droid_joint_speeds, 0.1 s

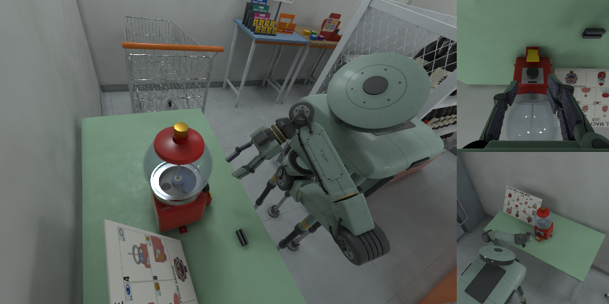R joints -74 113 25 133 69 101 106, 530 -27 978, 69 -1 -72, 0 100 -1, 54. Torso joints 412. Base. Camera 813 292 1462, -42 -56 -72, -89 40 21

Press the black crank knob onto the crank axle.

done
